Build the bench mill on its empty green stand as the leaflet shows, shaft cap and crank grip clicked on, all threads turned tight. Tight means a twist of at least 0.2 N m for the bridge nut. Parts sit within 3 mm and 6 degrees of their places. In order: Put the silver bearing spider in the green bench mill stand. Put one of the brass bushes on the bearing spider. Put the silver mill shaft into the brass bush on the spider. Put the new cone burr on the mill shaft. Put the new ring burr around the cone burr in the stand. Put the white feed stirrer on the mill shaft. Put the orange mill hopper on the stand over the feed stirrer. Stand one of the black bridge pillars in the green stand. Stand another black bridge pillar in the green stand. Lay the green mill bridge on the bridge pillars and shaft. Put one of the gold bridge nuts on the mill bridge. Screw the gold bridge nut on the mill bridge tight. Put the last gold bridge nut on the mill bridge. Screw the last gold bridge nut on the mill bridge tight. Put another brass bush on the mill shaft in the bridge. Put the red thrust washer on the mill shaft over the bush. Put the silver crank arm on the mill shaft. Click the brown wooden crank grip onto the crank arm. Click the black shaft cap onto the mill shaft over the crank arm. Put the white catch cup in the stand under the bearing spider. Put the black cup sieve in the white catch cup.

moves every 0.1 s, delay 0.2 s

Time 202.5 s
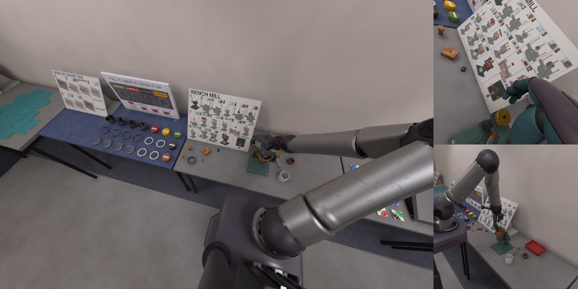C559 R558675349495600499458499591070t515505625i524589625m506589626r490540562l479539556e601552281

R487502518501500494500r500500502l501500502e452483535
R481500517r500500502e449482533
R480499514e460488525
R483498512l500500501e475495517
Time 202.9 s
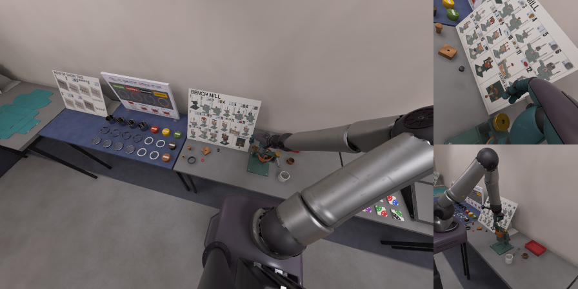C559 R556676352498600499457500591070t515505625i524589625m507589626r490540564l479539558e594550287

R489498514
R494499516t500506500
R499499516t498508500
R505499515t496510500
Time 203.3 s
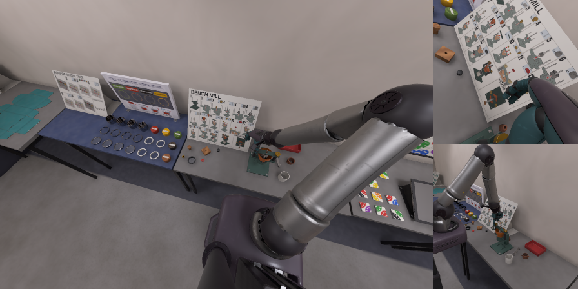C559 R551676356500600499458501591076t517498624i524589625m507590626r490540566l479539560e584548294

R510499512t493509500
R516499507t490507500
R517500501t488503500
R517500494t489498500
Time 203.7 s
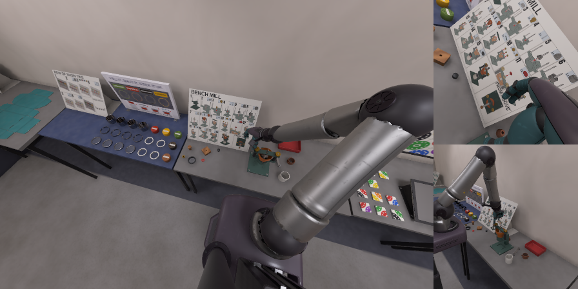C559 R552676362500600499458501591066t522509624i524589625m507590626r490540566l479539560e587550295

R513500489t492494500
R508500484t495492500
R502500483t499490500
R496500484t503490500
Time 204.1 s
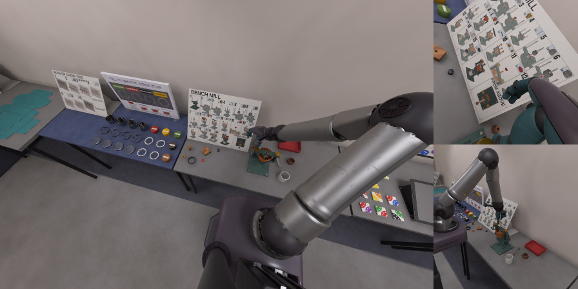C559 R556676361500600500458500591061t510513624i524589625m507590626r490540566l479539560e591551292

R491500487t506491500
R487500491t508493500
R485500496t511497501
R485499502t512502501
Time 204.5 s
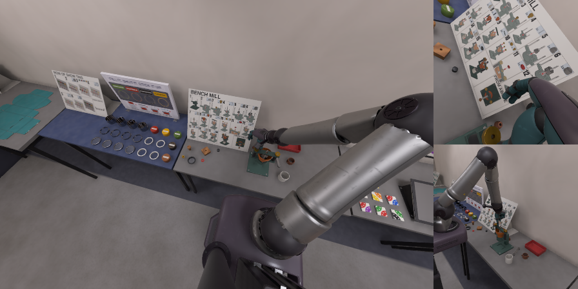C559 R555676357500600500457500590071t505503624i524589625m507590626r490540566l479539560e590550291

R487499508t512505501
R491499513t509509501
R498499514t503510501
R504499513t498510501
